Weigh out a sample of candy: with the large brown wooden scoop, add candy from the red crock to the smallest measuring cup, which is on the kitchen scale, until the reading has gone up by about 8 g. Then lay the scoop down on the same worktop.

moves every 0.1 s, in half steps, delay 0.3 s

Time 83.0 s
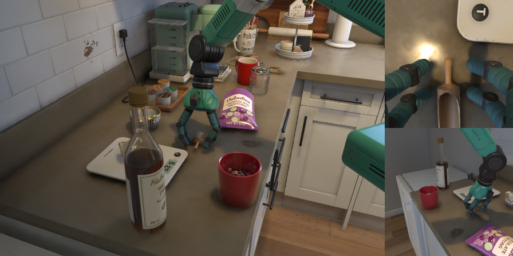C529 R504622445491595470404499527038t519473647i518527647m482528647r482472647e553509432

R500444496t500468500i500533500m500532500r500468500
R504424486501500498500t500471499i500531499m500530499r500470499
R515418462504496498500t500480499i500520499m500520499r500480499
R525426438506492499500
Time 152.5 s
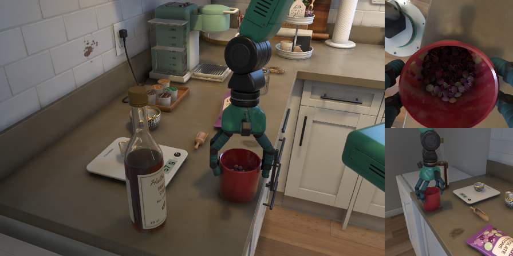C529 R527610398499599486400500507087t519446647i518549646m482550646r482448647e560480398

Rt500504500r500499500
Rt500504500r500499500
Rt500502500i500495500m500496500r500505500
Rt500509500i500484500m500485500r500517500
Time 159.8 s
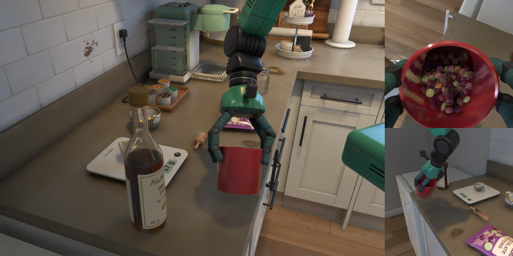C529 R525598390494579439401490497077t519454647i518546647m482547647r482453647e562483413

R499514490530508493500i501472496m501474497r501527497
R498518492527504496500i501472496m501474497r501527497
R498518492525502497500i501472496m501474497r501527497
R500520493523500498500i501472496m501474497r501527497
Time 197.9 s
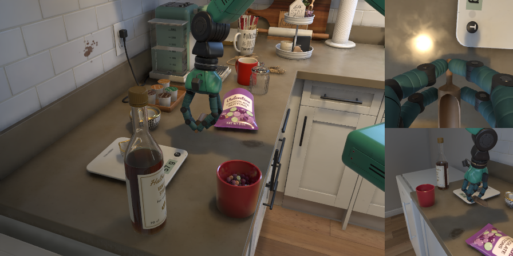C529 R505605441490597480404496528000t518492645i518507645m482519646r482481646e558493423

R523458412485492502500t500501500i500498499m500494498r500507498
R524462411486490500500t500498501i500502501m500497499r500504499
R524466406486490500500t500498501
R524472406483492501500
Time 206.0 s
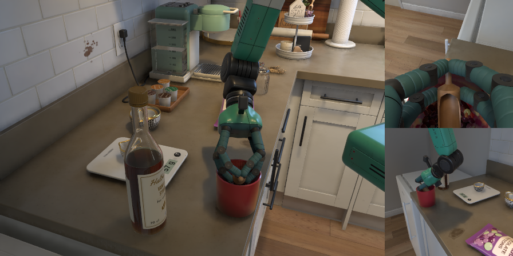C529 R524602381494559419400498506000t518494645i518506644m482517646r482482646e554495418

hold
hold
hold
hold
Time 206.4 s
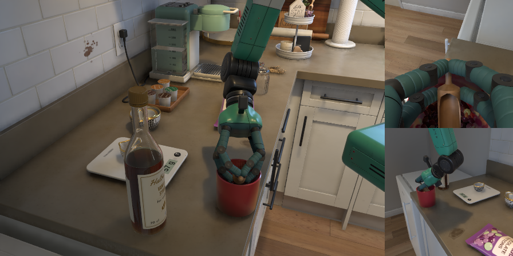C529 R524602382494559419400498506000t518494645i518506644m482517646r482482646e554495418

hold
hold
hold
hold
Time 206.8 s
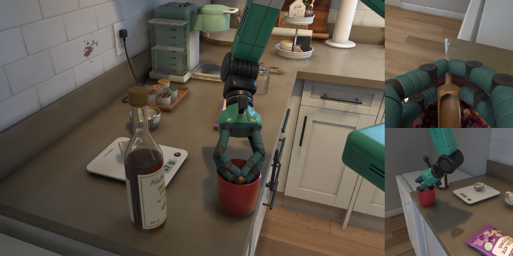C529 R524602382494559419400498506000t518494645i518506644m482517646r482482646e554495418

hold
hold
hold
hold
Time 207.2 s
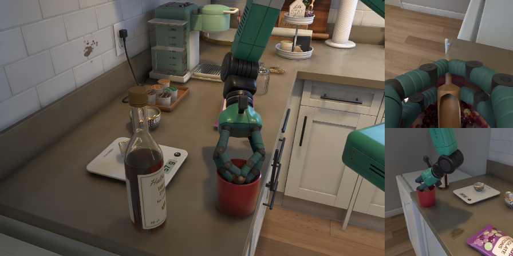C529 R524602382494559419400498506000t518494645i518506644m482517646r482482646e554495418

hold
hold
hold
hold
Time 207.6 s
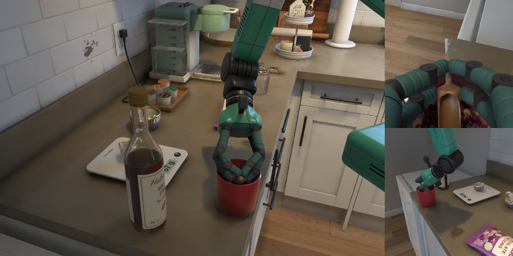C529 R524602382494559419400498506000t518494645i518506644m482517646r482482646e554495418

hold
hold
hold
hold
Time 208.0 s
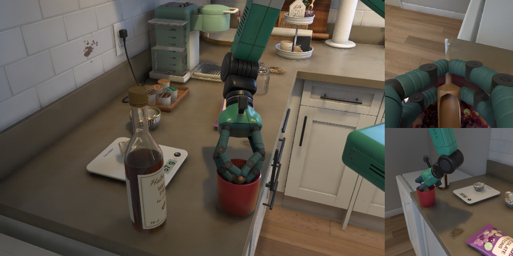C529 R524602382494559419400498506000t518494645i518506644m482517646r482482646e554495418

hold
hold
hold
hold
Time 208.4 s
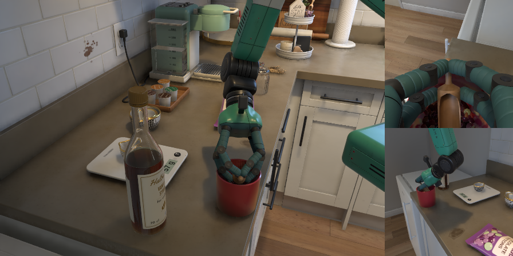C529 R524602382494559419400498506000t518494645i518506644m482517646r482482646e554495418

hold
hold
R499504497508500498500
R499502494518500497500
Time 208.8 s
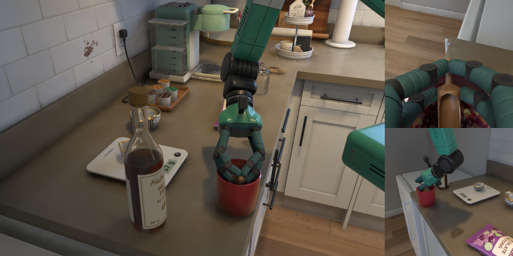C529 R524602382494559419400498506000t518494645i518506644m482517646r482482646e554495418

R499500490525500497500
R500494486528500497500
R500486486521500497500t500503498i500494497m500490496r500511496
R499482487514500500500
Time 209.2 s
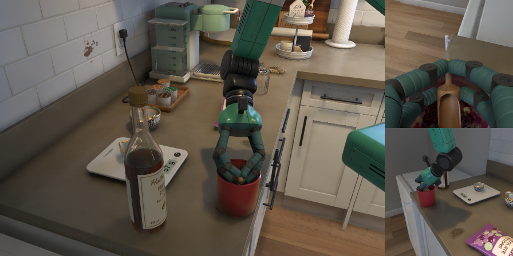C529 R524602381495564423400499506000t518494645i518506644m482517646r482482646e554493416

R499482487514500500500m500489496
R498484485523500498500t500505498i500493497m500488496r500512496
R498490480530500498500i500491496m500486495r500514495
R500496478533498497500t500507497i500490495m500485494r500516494
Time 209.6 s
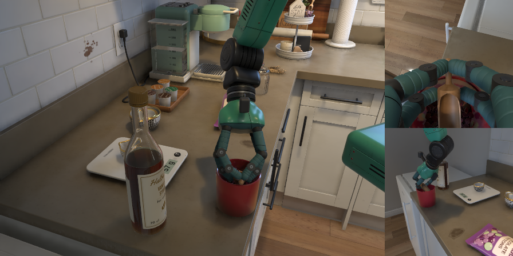C529 R524600379496575434400499506000t518494645i518506644m482518646r482482646e558485408

R498500480535500496500m500484494
R496500481535504496500
R491494480531512496500
R487488483528518497500
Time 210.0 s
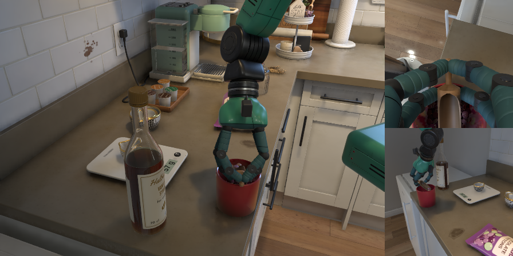C529 R524598376497587450400500505000t518494645i518506644m482518646r482482646e562478397

R488488485523518498500
R491492487517514499500
R494496494
R497500498503502499500
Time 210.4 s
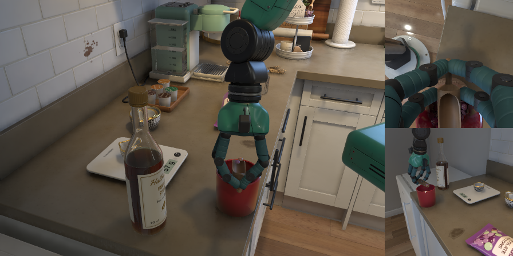C529 R522598372497596472401501513000t518494645i518506644m482518646r482482646e565474386

hold
hold
hold
hold
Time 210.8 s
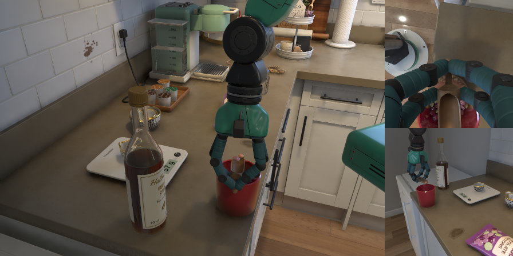C529 R521596371496598480402500519000t518494645i518506644m482518646r482482646e566473382

R502498501493500500500
R502494504486500503500
R503490507478500505500
R501486506472500506500
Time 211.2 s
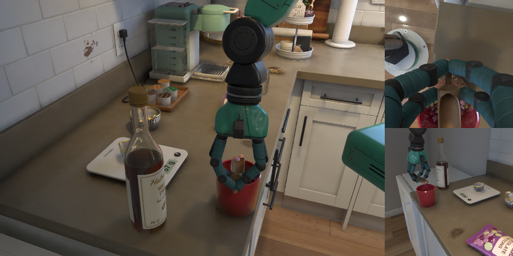C529 R521597371496598480402500519000t518494645i518506644m482518646r482482646e566473382

R501486506471500505500
R501488506471500505500
R501488506470500507500
R502488504470500507500
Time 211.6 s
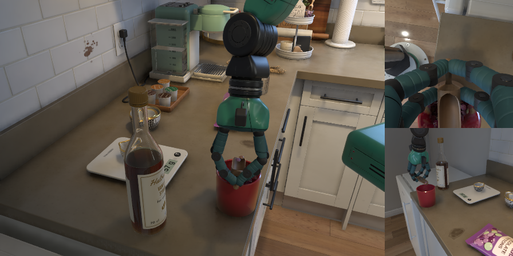C529 R521594371493594466402500519000t518494645i518506644m482518646r482482646e567473388

R502488504470500507500
R500488504470500507500
R500492504475500506500
R501494506482500503500
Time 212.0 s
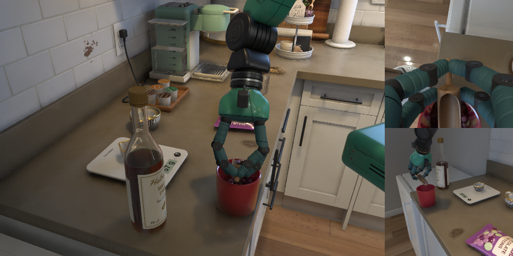C529 R521591372489584446402500519000t518494645i518506644m482518646r482482646e566474396

R505496515489500502500
R506498525
R503500507
R496500483
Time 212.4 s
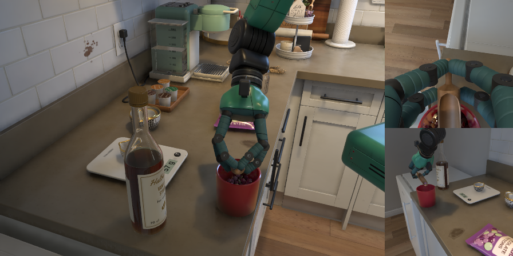C529 R521589372486572432402500519000t518494645i518506644m482518646r482482646e564478402

R497500493
R503500514
R503500507
R496500483
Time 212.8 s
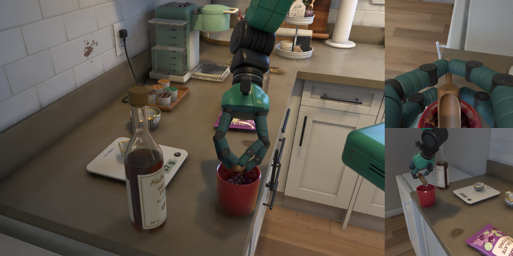C529 R522589373486571431402499519000t518494645i518506644m482518646r482482646e564478404

R495500478
hold
hold
hold
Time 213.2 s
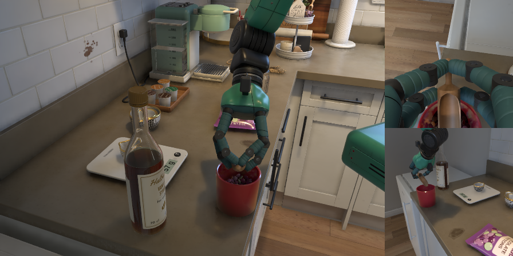C529 R521589373486571431402499519000t518494645i518506644m482518646r482482646e564478404

R500498504492502502500
R501496510481504504500
R501494517470506507500
R500494522461508509500
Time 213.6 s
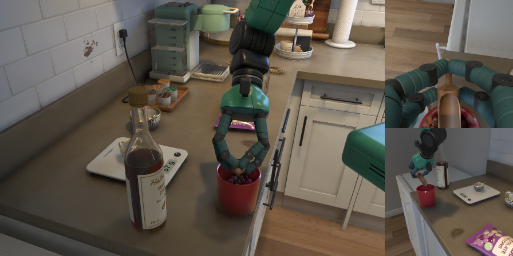C529 R521589372486571431402499519000t518494645i518506644m482518646r482482646e564478403

R501500524458508511500
R503510525458506511500
R504528524460504510500
R506544520465502511500
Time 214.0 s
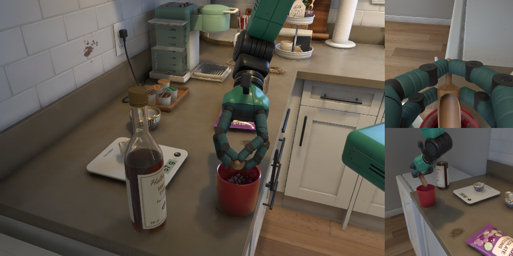C529 R521587375480555419403499524000t518494645i518506644m482518646r482482646e561484412

R505550518474502507500
R504546512486500503500
R503536507500500500500t500504498i500493497m500489496r500512496
R502526504508500498500t500498501i500502501m500497499r500504499
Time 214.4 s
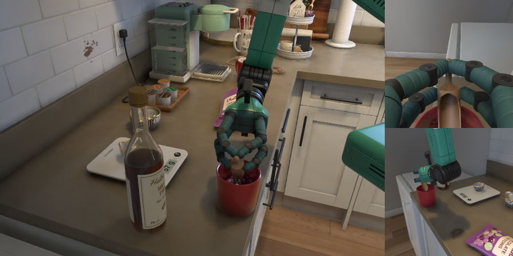C529 R522591379474528407404499527000t518494645i518506644m482518646r482482646e554501427

R501514503520500494500
R500508500531500492500t500498500m500496499r500504499
R498508499537500490500t500501499i500498499m500493498r500506498
R498508499535500489500t500506497i500491496m500487495r500513495
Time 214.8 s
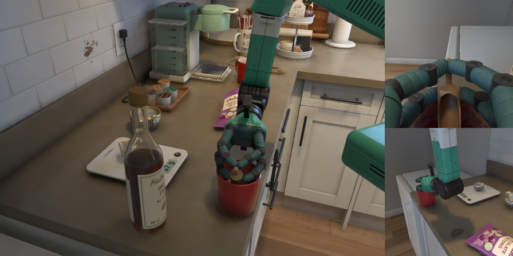C529 R522599381473524407404499527000t518494645i518506644m482518646r482481646e552510431

R500508500531500489500t500509497i500488495m500484494r500516494
R500508500524500492500t500508497i500489495
R499508502513500494500
R501508503
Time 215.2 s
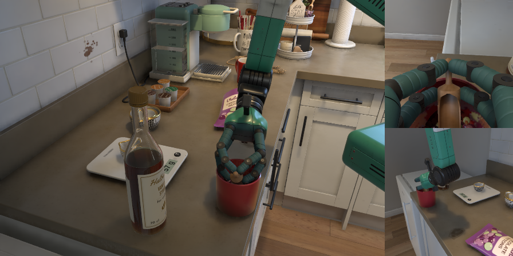C529 R522601381476546415404499527000t518493645i518507644m482518646r482482646e555499424

R501504503
R500502504
R500504504
R501506506
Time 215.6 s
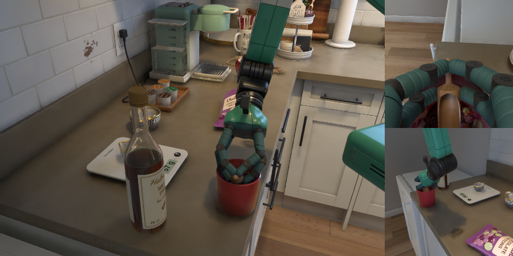C529 R523601382478556421404500527000t518495645i518506644m482517646r482482646e556494420

R501504506
R501500503
R501502503
R500504504
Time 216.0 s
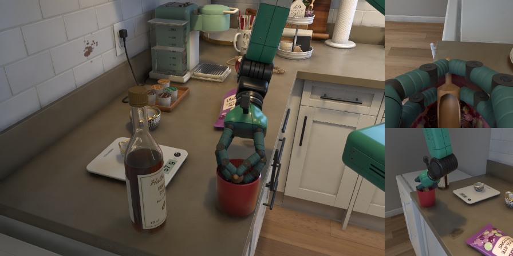C529 R523602382478556421404500527000t518495645i518506644m482517646r482482646e556494421

R501502506t500505497i500491496m500487495r500514495
R501498506t500506497i500489495m500485494r500516494
R501502506502500501500
R501506506
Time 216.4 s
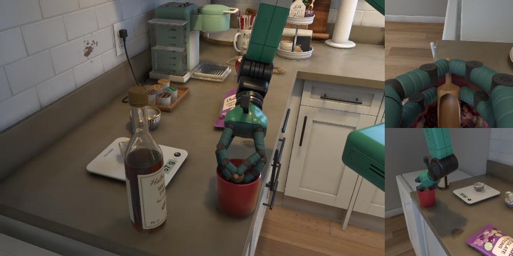C529 R523602383478556420404500527000t518495645i518506644m482517646r482482646e556494421

R501504506t500505498i500491496m500487495r500514495
R501502506t500506497i500489495m500485494r500516494
hold
hold
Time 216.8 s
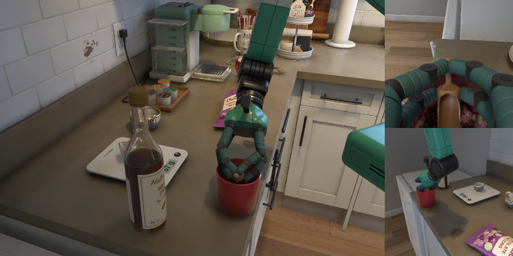C529 R523602383478557421404499527000t518495645i518506644m482517646r482482646e557494422

hold
hold
hold
hold
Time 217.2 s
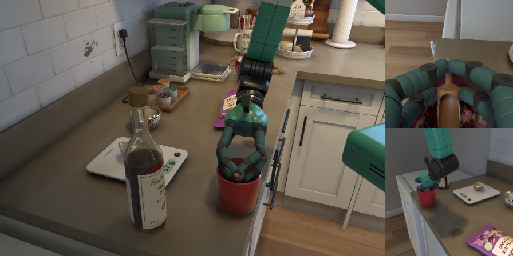C529 R523602384478557421404499527000t518494645i518506644m482517646r482482646e557494422

hold
hold
hold
hold
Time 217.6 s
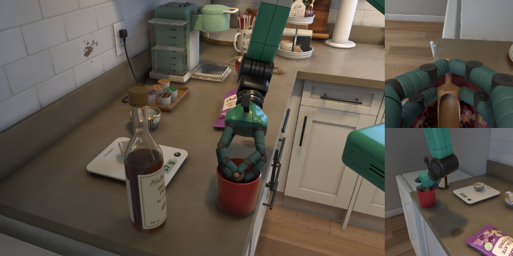C529 R523602384478557421404499527000t518494645i518506644m482517646r482482646e557494422

hold
hold
hold
hold
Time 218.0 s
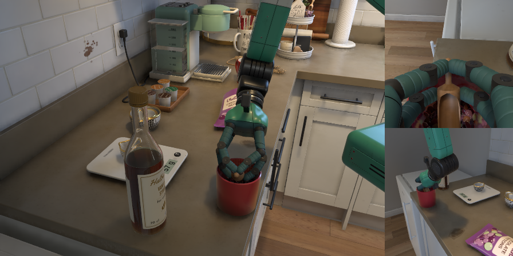C529 R523602384478557421404499527000t518494645i518506644m482517646r482482646e557494422

hold
hold
hold
hold
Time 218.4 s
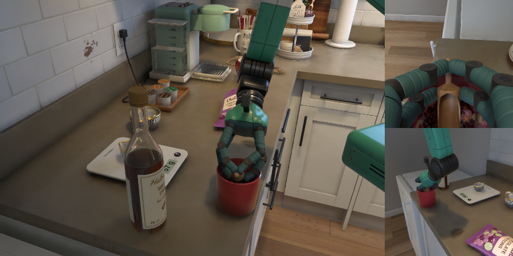C529 R523602384478557421404499527000t518494645i518506644m482517646r482482646e557494422

hold
hold
hold
hold
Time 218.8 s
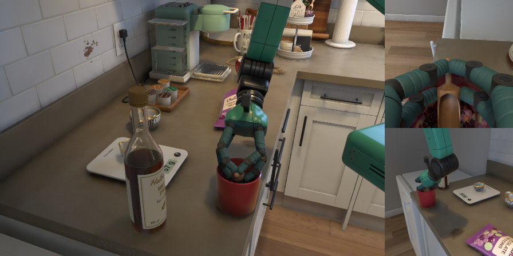C529 R523602384478557421404499527000t518494645i518506644m482517646r482482646e557494422

hold
hold
hold
hold
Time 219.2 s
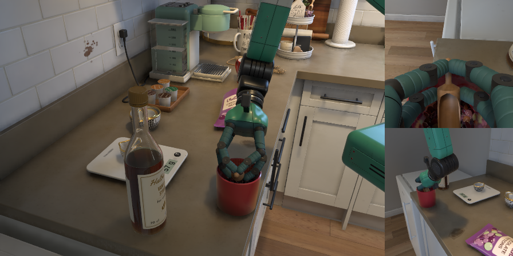C529 R523602384478557421404499527000t518494645i518506644m482517646r482482646e557494422

hold
hold
hold
hold
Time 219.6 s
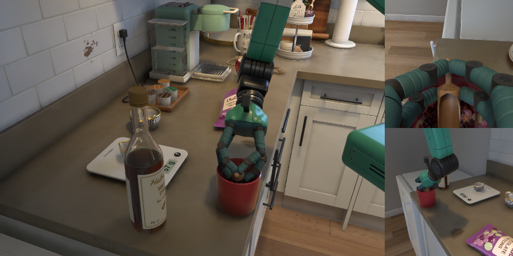C529 R523602384478557421404499527000t518494645i518506644m482517646r482482646e557494422

R498502499507500497500
R498502496515500495500
R496500491525500494500
R495496485530500493500t500505498i500492496m500487495r500513495
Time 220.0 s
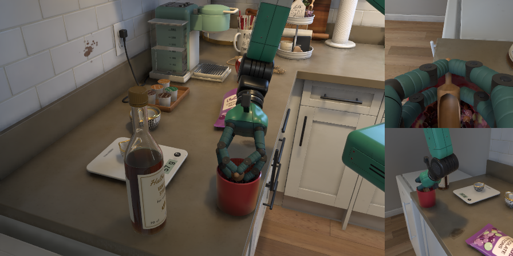C529 R523602384478557421404499527000t518494645i518506644m482517646r482482646e557494422

R495492482533500490500t500503498i500494497m500490496r500511496
R496488483533500490500t500504498m500489496r500512496
R495486485530500490500i500493497
R495484485526500493500m500488496
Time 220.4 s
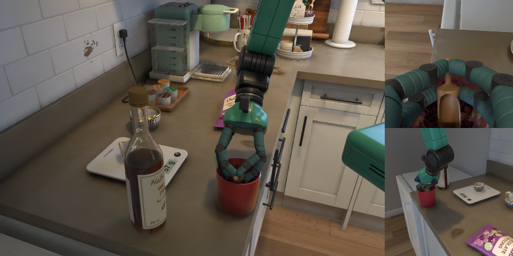C529 R523602382480570431404499527000t518494645i518506644m482518646r482481646e558487414

R495486482523500493500r500513495
R495488482520500494500t500505498i500492497m500487495
R494492480523500493500r500514495
R493494477530500490500i500492496
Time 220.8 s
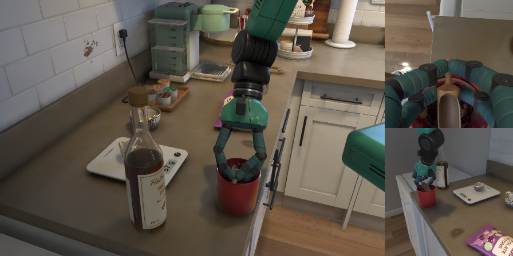C529 R522600379485584448404500527000t518494645i518506644m482518646r482481646e562479402

R489492476533506490500t500506497i500491496m500486495
R485492479530512490500r500514495
R488494485524512492500r500515495
R490496489518510495500i500490495m500485494r500515494
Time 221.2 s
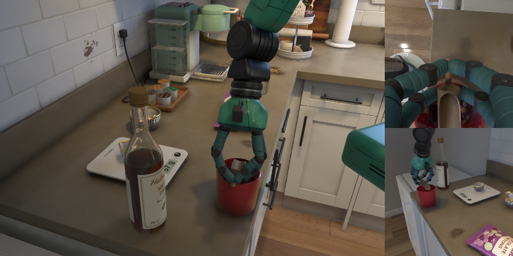C529 R521598376490593464404500527000t518494645i518506644m482518646r482481646e565474391

R494496494509506496500
Rt500507497r500516494
hold
hold
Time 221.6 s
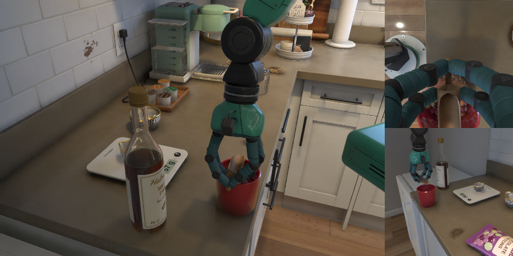C529 R518597373493598482406500534000t518494645i518506644m482518646r482482646e566473382

R502498501493496500500
R505496503486490500500
R511492509477482499500
R512490510468476498500
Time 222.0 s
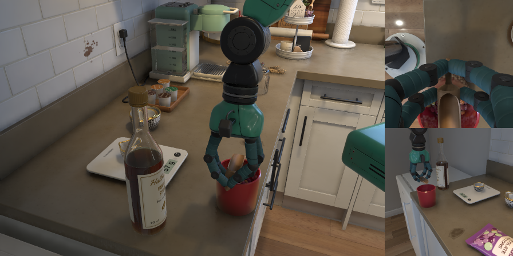C529 R518596373494598484406500535000t518494645i518506644m482518646r482482646e566473382

R511488512463474498500
R510488511462474500500
R512488510464474501500
R512490510464474501500
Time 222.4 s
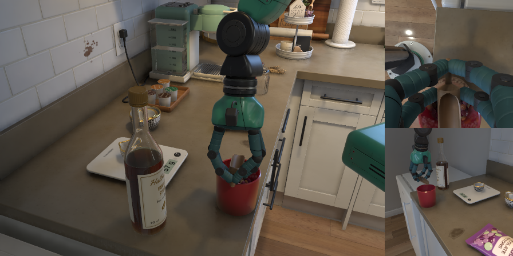C529 R520595373498594467403505523000t518494645i518506644m482518646r482482646e565474388

R512490510463474498500
R511490509463474498500
R511490509463474498500
R513490509463474498500
